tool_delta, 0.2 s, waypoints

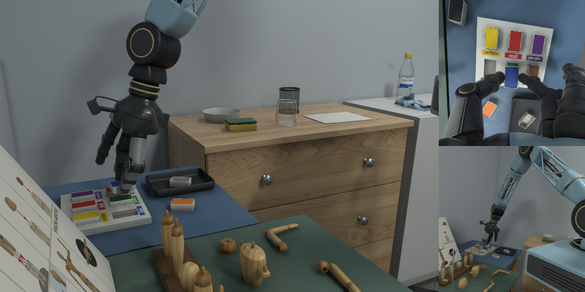R -205 278 738, -28 96 -8, -44 -5 90, 26, tips 0 -26 176, 30 106 170, 0 23 178, -30 110 168. Base. Camera 349, 0 28 96, 100 1 0

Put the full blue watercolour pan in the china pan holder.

R507462506498497504485t500504499i500499501m500494498r500495502 B500500500
